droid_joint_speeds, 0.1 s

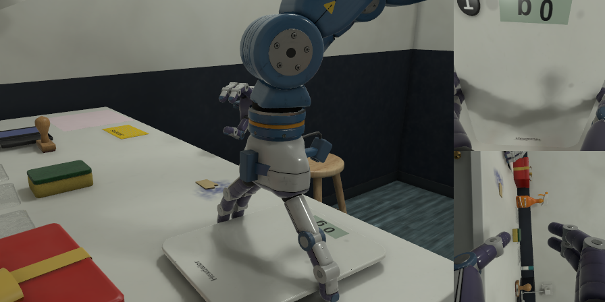R joints 84 -8 46 113 -74 -148, 694 77 81, 34 94 2, -1 -2 100, 51, tips 0 -35 145, 12 33 146, -12 33 146. L joints 113 34 66 -17 -43 -69, 577 495 8, 2 0 -100, -66 75 -1, 126, tips 0 93 133, 12 -91 135, -12 -91 135. Torso joints 683. Camera 555 913 269, 16 -94 -30, -99 -17 -1

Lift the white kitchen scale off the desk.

[0.00, 0.00, 0.00, 0.00, 0.00, 0.00, 0.59, 0.000, 0.000, 0.000, 0.000, 0.000, 0.000, 0.000, 0.000, 0.000, 0.05, 0.01, 0.10, -0.09, 0.02, 0.10, 0.00, 0.000, 0.000, 0.000, 0.000, 0.000, 0.000, 0.000, 0.000, 0.000, 0.000]
